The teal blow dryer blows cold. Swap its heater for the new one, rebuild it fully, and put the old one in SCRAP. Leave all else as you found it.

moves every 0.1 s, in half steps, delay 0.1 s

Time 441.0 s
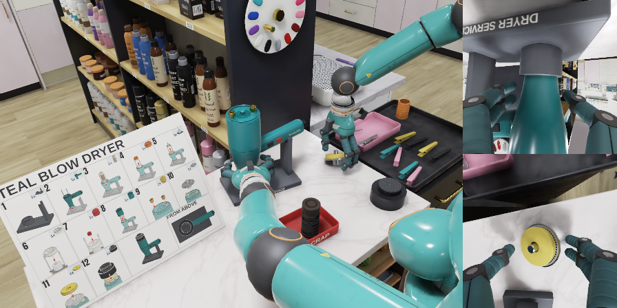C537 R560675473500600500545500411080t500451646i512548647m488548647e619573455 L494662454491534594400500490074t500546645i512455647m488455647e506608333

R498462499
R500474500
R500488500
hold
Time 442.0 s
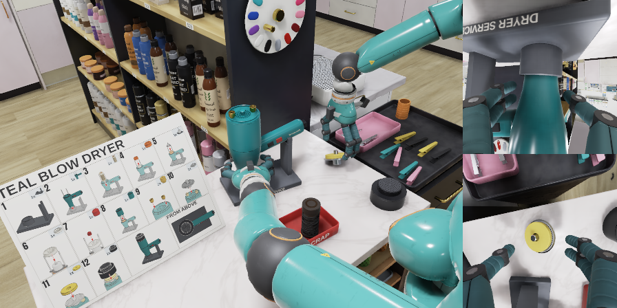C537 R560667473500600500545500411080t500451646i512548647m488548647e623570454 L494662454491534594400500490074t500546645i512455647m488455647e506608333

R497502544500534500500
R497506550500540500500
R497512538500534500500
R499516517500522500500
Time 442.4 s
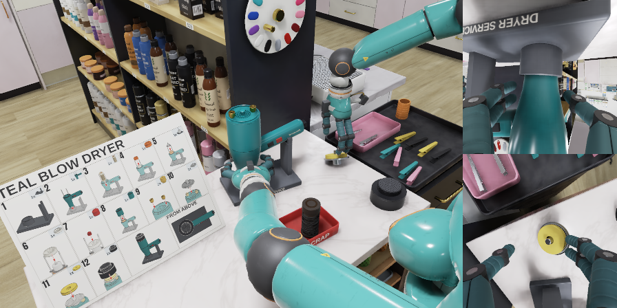C537 R559667481500600500523500403080t500451646i512548647m488548647e620572455 L494662454491534594400500490074t500546645i512455647m488455647e506608333

R500514504500510500500
R501510498
R500506494
R501504492
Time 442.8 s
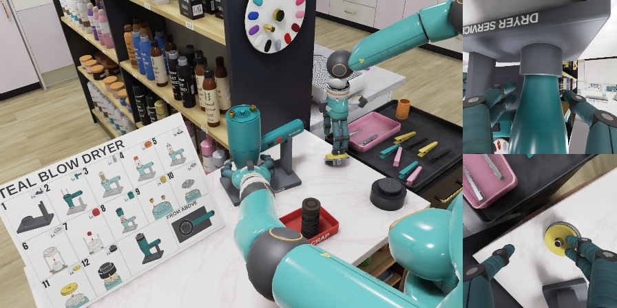C537 R559670484500600500513500401080t500451646i512548647m488548647e618574456 L494662454491534594400500490074t500546645i512455647m488455647e506608333

R502502490
R502502490
R502504490
R501504492
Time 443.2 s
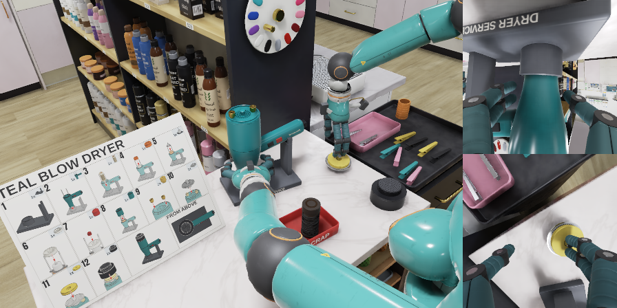C537 R559670482500600500514500401080t500451646i512548647m488548647e619573455 L494662454491534594400500490074t500546645i512455647m488455647e506608333

R501506492
R502508490
R503508493
R502508494
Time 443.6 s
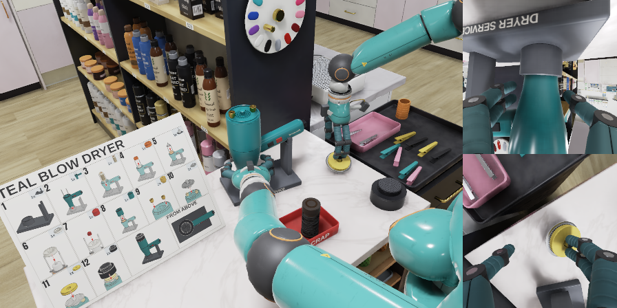C537 R559671480500600500514500401080t500451646i512548646m488549647e619573455 L494662454491534594400500490074t500546645i512455647m488455647e506608333

R503498493
R505488489
R504484476
R504488463
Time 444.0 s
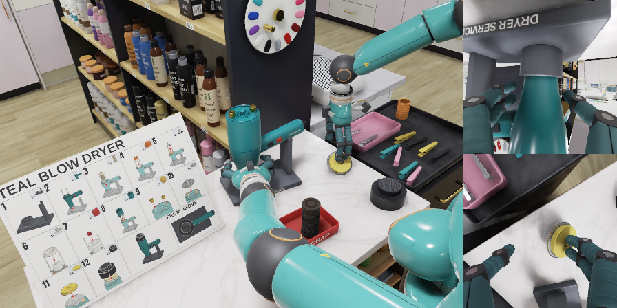C537 R560670478500600500514500401080t500451646i512549646m488549647e620573455 L494662454491534594400500490074t500546645i512455647m488455647e506609333

R503494467
R503498477
R500500489
hold
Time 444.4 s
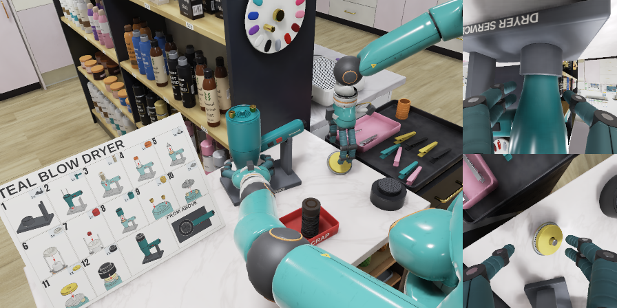C537 R561668471500600500514500401080t500451646i512548646m488548647e623571454 L494662454491534594400500490074t500546645i512455647m488455647e506608333

hold
hold
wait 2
R502500486500502500500
R503500471
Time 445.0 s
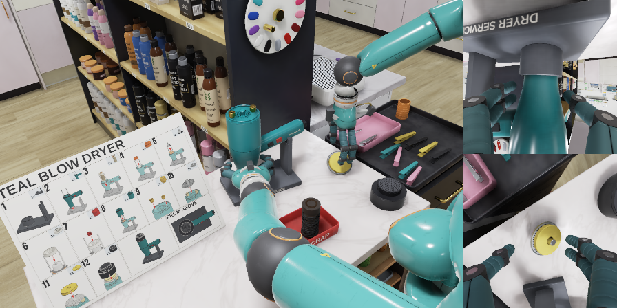C537 R561668470500600500513500401080t500451646i512548646m488548647e623571454 L494662454491534594400500490074t500546645i512455647m488455647e506608333

R505500457500504500500
R506500448500504500500
R505502450500504500500
R503504460498504499500
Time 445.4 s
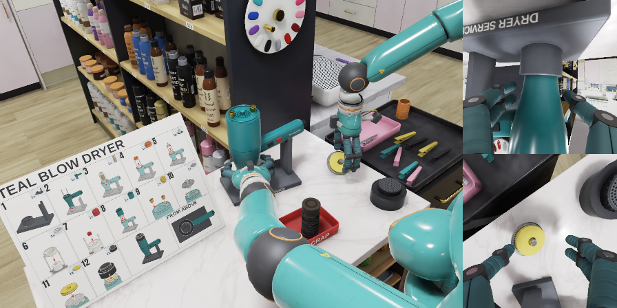C537 R562668461500600501511501401080t500451646i512548646m488548647e625570454 L494662454491534594400500490074t500546645i512455647m488455647e506608333

R502508475
R501512487
R501512498
R498510504
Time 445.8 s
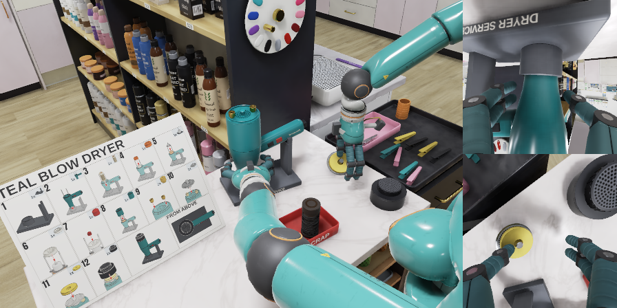C537 R562670456501600500509500400080t500451646i512548646m488548647e625570454 L494662454491534594400500490074t500546645i512455647m488455647e506608333

R499506508
R500506506
R499506508
R501506509
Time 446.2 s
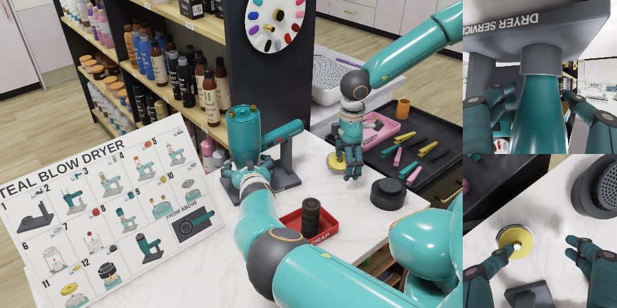C537 R562671458500600501509501400081t500450645i512548646m488548647e625571454 L494662454491534594400500490074t500546645i512455647m488455647e506608333

R500506511t500501500
R500506511
R501504509t500502500
R501504507
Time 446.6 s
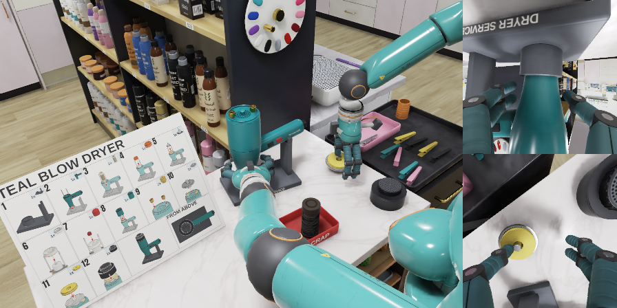C537 R562672460500600500509500400081t500450645i512548646m488548647e624571454 L494662454491534594400500490074t500546645i512455647m488455647e506608333

R500504506e493496501
R500504506
R497502507
R500504506t500499500
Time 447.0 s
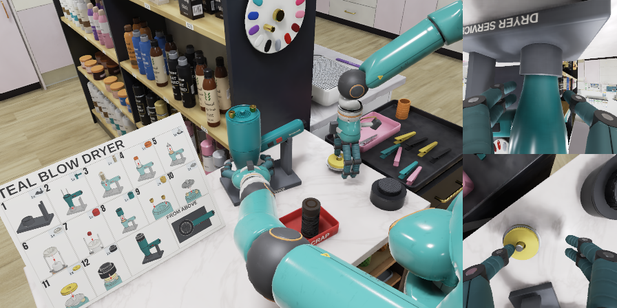C537 R562673461501600500509500400080t500451645i512548646m488548647e623571454 L494662454491534594400500490074t500546645i512455647m488455647e506608333

hold
R498502504
R500500506
R499498508
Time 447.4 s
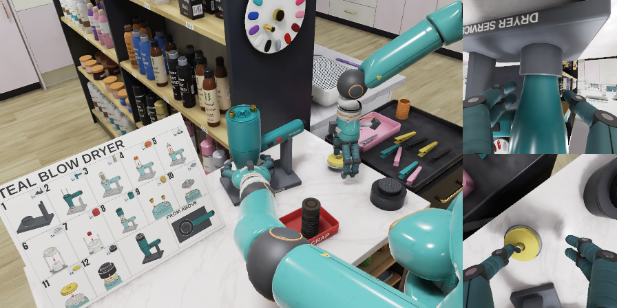C537 R561673462500600500509500400081t500450645i512548646m488548647e623571454 L494662454491534594400500490074t500546645i512455647m488455647e506608333

R499496513
R499494517
R498492525
R499490530
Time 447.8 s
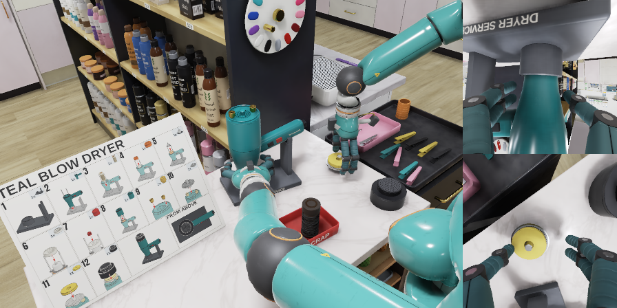C537 R561672466500600500509500400081t500450645i512548646m488548647e623571454 L494662454491534594400500490074t500546645i512455647m488455647e506608333

R498492525
R498496516
R499498508
hold
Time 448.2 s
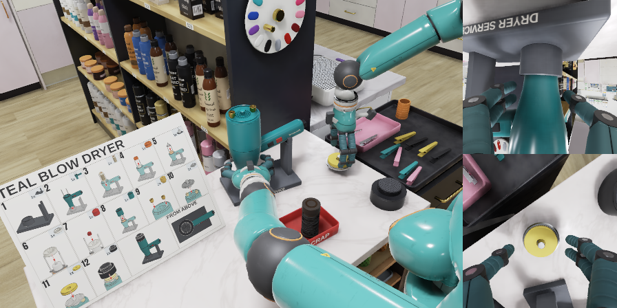C537 R561671470500600500509500400081t500450645i512548646m488548647e622571454 L494662454491534594400500490074t500546645i512455647m488455647e506608333

hold
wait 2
R500510496502486501500
R501520492502474501500
R502526494500480500500
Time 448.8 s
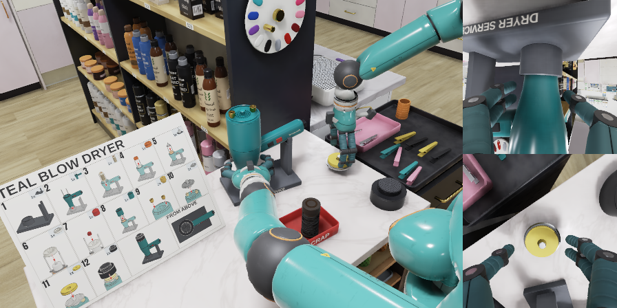C537 R561671470500600500513500401081t500450645i512548646m488548647e622571455 L494662454491534594400500490074t500546645i512455647m488455647e506608333

R501526498
R500524500
R500520500
hold
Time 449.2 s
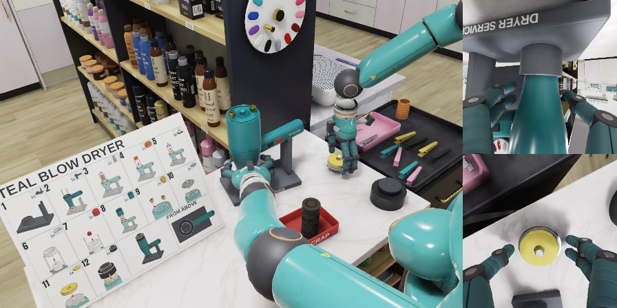C537 R561677469500600500522500402081t500450645i512548646m488548647e620574455 L494662454491534594400500490074t500546645i512455647m488455647e506608333

hold
R500500500
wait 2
Rt500508500i500491500m500492500
Rt500512500i500488500m500488500
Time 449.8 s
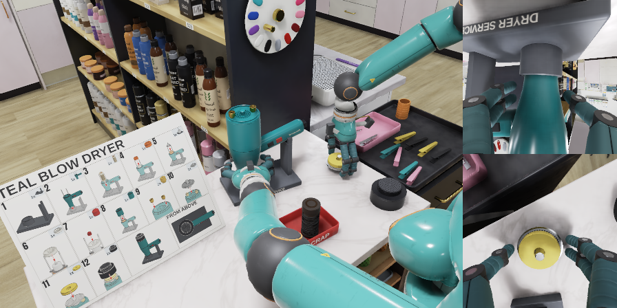C537 R561678469500600500522500402080t500451645i512548646m488548647e620574455 L494662454491534594400500490074t500546645i512455647m488455647e506608333

R500498500i500488500m500488500
Rt500499500i500499500m500495500
Rt500502500i500499500m500499500
Rt500507500i500497500m500498500
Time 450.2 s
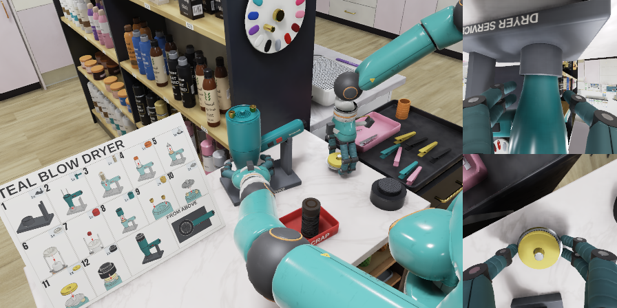C537 R561678469500600500522500402067t500456646i512540647m488540647e620574455 L494662454491534594400500490074t500546645i512455647m488455647e506608333

Rt500511499i500494499m500495499
hold
Rt500510499i500492499m500492499
hold
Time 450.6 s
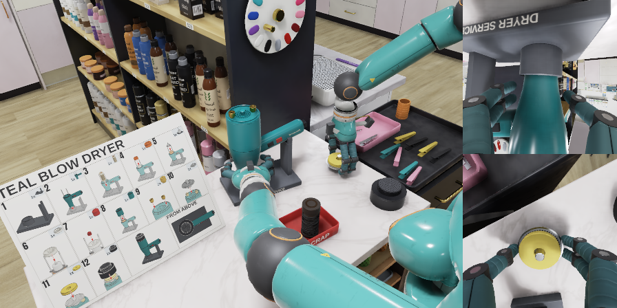C537 R561678469500600500522500402064t500458646i512540646m488540647e620574455 L494662454491534594400500490074t500546645i512455647m488455647e506608333

hold
hold
Rt500509499i500492500m500492500
Rt500499501i500500501m500500501
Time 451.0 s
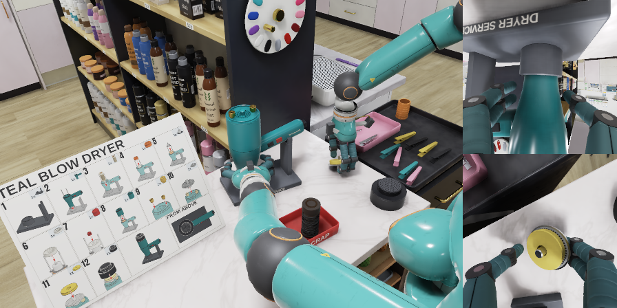C537 R561678469500600500522500402050t500467645i512534646m488534646e620574455 L494662454491534594400500490074t500546645i512455647m488455647e506608333

Rt500497501
Rm500502500
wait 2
Rt500496501i500504501m500504501
Rt500488503i500512502m500511502
Rt500472502i500526502m500526502
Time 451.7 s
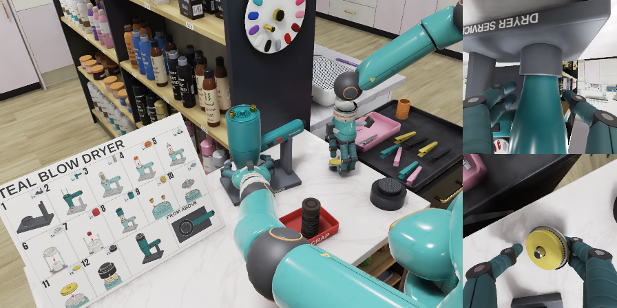C537 R561678469500600500522500402054t500464646i512535647m488535647e620574455 L494662454491534594400500490074t500546645i512455647m488455647e506608333

Rt500467499i500529500m500529500
Rt500474497i500527498m500527498
Rt500488497
Rt500495499i500508498m500508498
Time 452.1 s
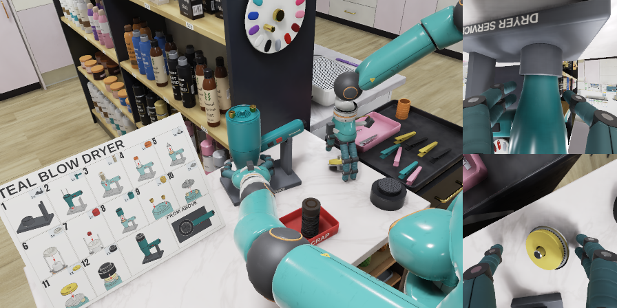C537 R561678469500600500522500402123t500428647i512569648m488569648e620574455 L494662454491534594400500490074t500546645i512455647m488455647e506608333

Rt500497499m500503499
hold
Rt500501500i500499500m500499500
R500494500t500510500i500490500m500490500
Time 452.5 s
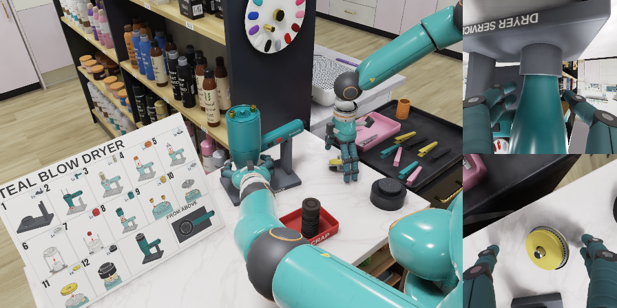C537 R561678469500600500522500402126t500425646i512574647m488573647e620574455 L494662454491534594400500490074t500546645i512455647m488455647e506608333

R500484500t500512500i500488500m500488500
R500478500t500511499i500490499m500489499
R500476500t500508499i500490499m500490499
R500476500t500506500i500489500m500489500
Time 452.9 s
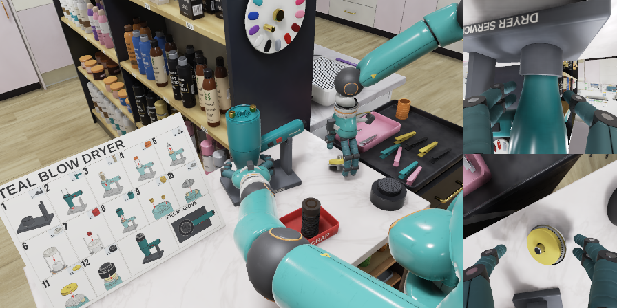C537 R561674469500600500522500402104t500438646i512561647m488560647e621573455 L494662454491534594400500490074t500546645i512455647m488455647e506608333

R500474500500502500500t500505500i500488500m500488500
R499476502t500506500i500488499m500488498
R499476502500502500500t500507500i500488495m500488494
R499480508500504500500t500508500i500493496m500494497
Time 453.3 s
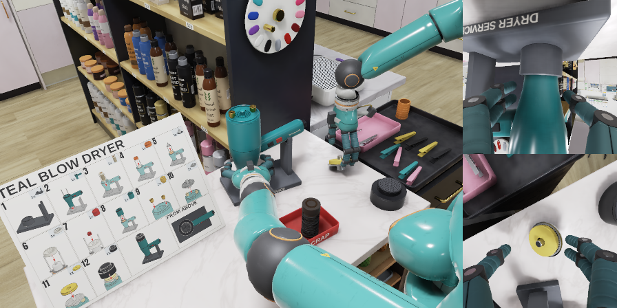C537 R561669470500600500521500402082t500446646i512546646m488545645e623571454 L494662454491534594400500490074t500546645i512455647m488455647e506608333

R498484516t500509499i500494493m500495494
R497490523500502500500t500509495
R496496524500502500500t500508494i500500499m500499499
R497500523500504500500t500502501i500498499m500498499
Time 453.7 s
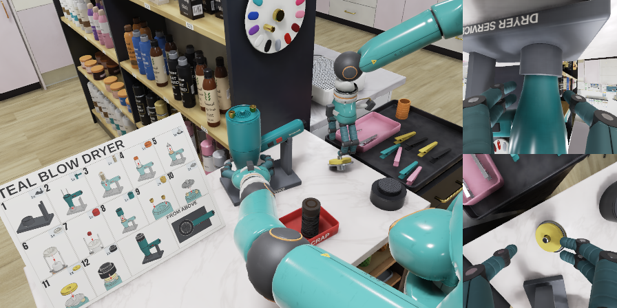C537 R561666473500600500519500402065t500455644i512538639m488538639e624570454 L494662454491534594400500490074t500546645i512455647m488455647e506608333

R498500521t500501499i500500499m500500499
R498500514500502500500t500502500i500499500m500499500
Rt500505498i500498500m500498500
R500500500t500501496i500501500m500501500
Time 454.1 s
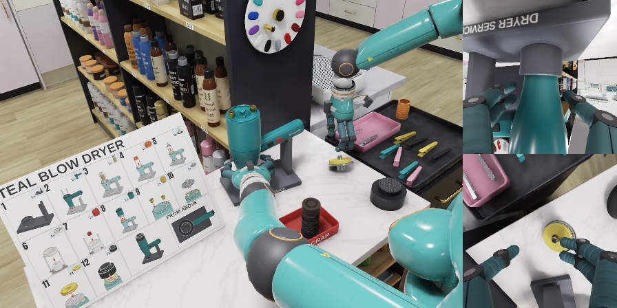C537 R560666477500600500517500401060t500460642i512537639m488537639e622571454 L494662454491534594400500490074t500546645i512455647m488455647e506608333

hold
hold
hold
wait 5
R500508500
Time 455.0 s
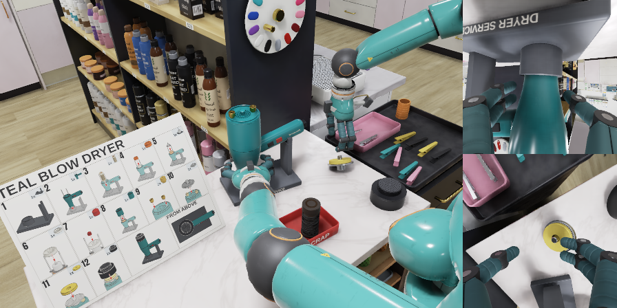C537 R560666477500600500517500401060t500460638i512538639m488538639e622571454 L494662454491534594400500490074t500546645i512455647m488455647e506608333

R502518501
R502524501500502500500
R502524501
R502520501500502500500
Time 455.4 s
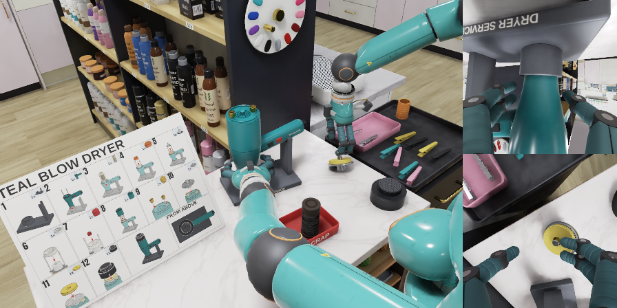C537 R560670477500600500516500401060t500460638i512538639m488538639e621572455 L494662454491534594400500490074t500546645i512455647m488455647e506608333

R500514500
R499512497
R500510496
R500506494
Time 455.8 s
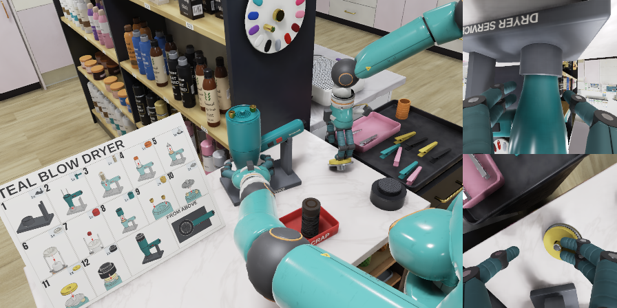C537 R560673477500600500515500401060t500460638i512538639m488538639e620573455 L494662454491534594400500490074t500546645i512455647m488455647e506608333

R501502492
R503502493
R503500493
R502502490
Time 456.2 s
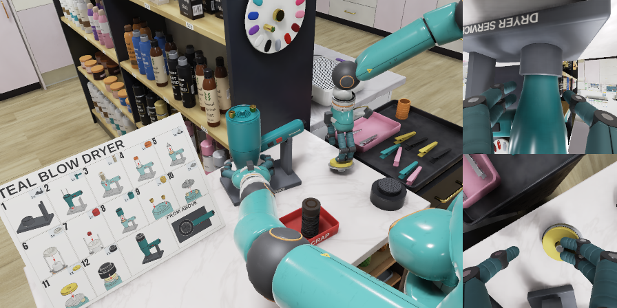C537 R561673475500600500515500401060t500460638i512538639m488538639e621573455 L494662454491534594400500490074t500546645i512455647m488455647e506608333

R500502489
R502502490
R501502492
R501502492
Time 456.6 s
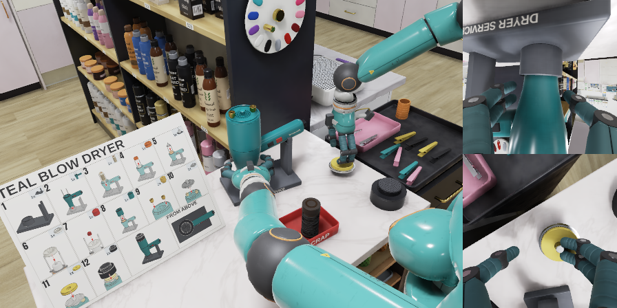C537 R561674473500600500515500401060t500460638i512538639m488538639e621573455 L494662454491534594400500490074t500546645i512455647m488455647e506608333

R500502494
R500502496
R500502496
R500500494
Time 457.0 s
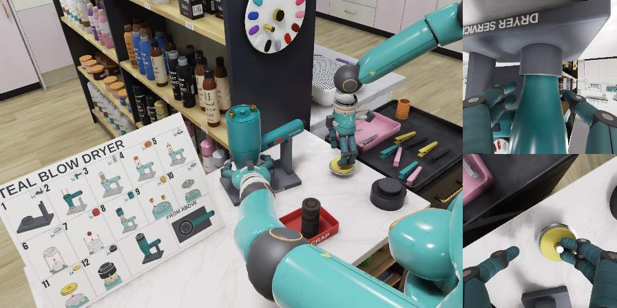C537 R561674472500600500515500401060t500460638i512538638m488538639e621573455 L494662454491534594400500490074t500546645i512455647m488455647e506608333

R502500494
R502498496
R502492496
R500484496
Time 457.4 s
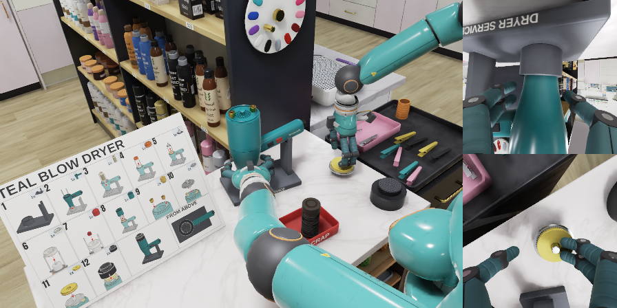C537 R562674471500600500515500401060t500460638i512538638m488538639e622573455 L494662454491534594400500490074t500546645i512455647m488455647e506608333

R502480496
R506482485
R511486474
R510492476
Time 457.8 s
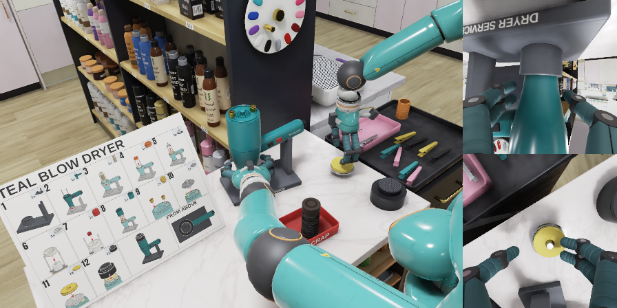C537 R562670468500600500515500401060t500460638i512538638m488538639e624571454 L494662454491534594400500490074t500546645i512455647m488455647e506608333

R507498483
R504500491
hold
hold
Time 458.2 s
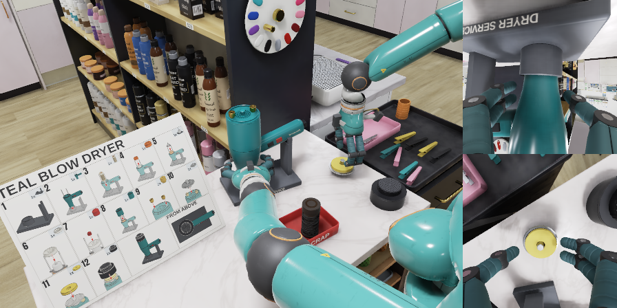C537 R564669465500600500515500401060t500460638i512538638m488538639e626570453 L494662454491534594400500490074t500546645i512455647m488455647e506608333

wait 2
R498504499t500505495i500492492m500492492
R500506500500498500500t500512492i500488492m500488492
R500506500i500489494m500489494
R500506500500498500500t500507496i500491498m500491498
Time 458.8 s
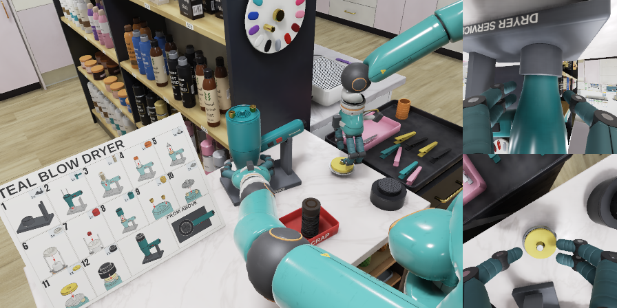C537 R564670465500600500516500401043t500469632i512529632m488529632e626570453 L494662454491534594400500490074t500546645i512455647m488455647e506608333

R500508500i500487499m500487499
R500508500499498497500t500503500
R500506500t500503500i500495500m500495500
R500506500500498500500t500508500i500497500m500497500
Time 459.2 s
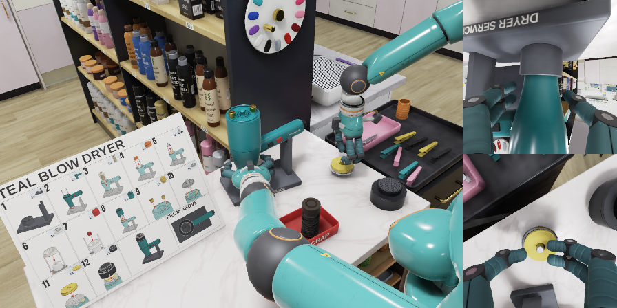C537 R564672465501600500517500402025t500474629i512516630m488516631e625571454 L494662454491534594400500490074t500546645i512455647m488455647e506608333

R502506501t500505500
R500506500500496500500t500505500
R500506500t500505500
R500506500500498500500t500501500i500499500m500499500
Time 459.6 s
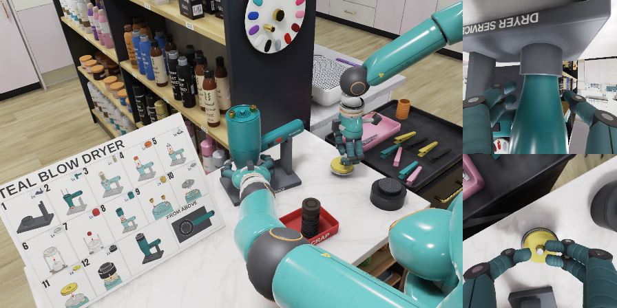C537 R564673465501600500519500402018t500480630i512515630m488515631e625571454 L494662454491534594400500490074t500546645i512455647m488455647e506608333

R500506500500498500500t500502498i500498499m500498499
R500506500t500501500i500499500m500499500
R500508500500498500500t500503499i500498499m500498499
R500506500t500502501i500501501m500501501
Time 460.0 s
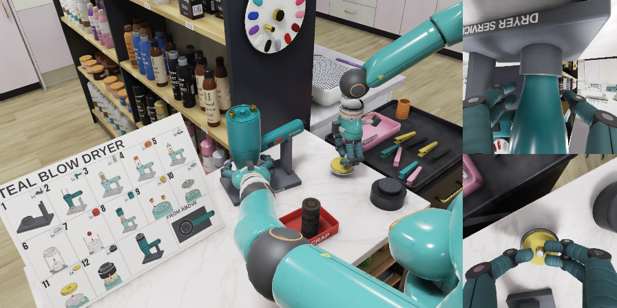C537 R564674465501600500521500402013t500483629i512514630m488514630e624572454 L494662454491534594400500490074t500546645i512455647m488455647e506608333

R500504500500498500500
hold
Ri500501500m500501500
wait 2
R500502500
R500504500
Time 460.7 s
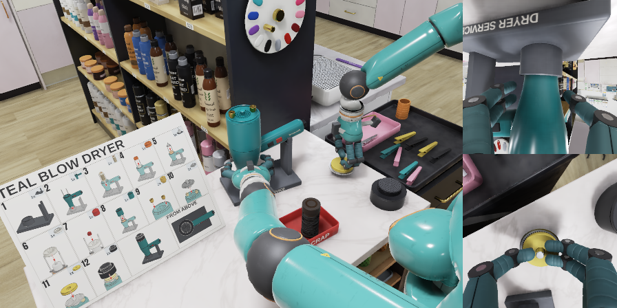C537 R564675465501600500522500402013t500484630i512515631m488515631e624572454 L494662454491534594400500490074t500546645i512455647m488455647e506608333

hold
hold
hold
Rt500505500i500495500m500495500
hold
